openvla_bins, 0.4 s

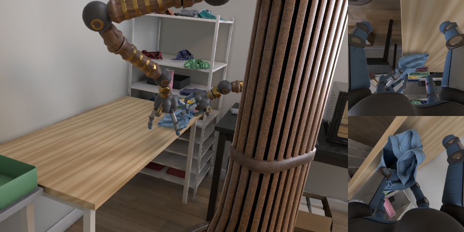R 67 -34 1838, -78 45 43, -53 -85 -5, 2, tips 0 -10 176, 115 0 177, 0 12 176, -115 0 177. L -26 15 1612, 9 68 72, -91 36 -22, 195, tips 0 110 179, 110 0 179, 0 -110 179, -110 0 179. Base. Camera 1427, 9 -94 -32

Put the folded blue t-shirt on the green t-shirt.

126 124 128 126 129 124 0 128 128 128 128 128 128 128 128 128 128 128 128 128 128 128 128 128 128 255 128 128 128 128 128 128 128 128 128 128 128 128 128 128 128
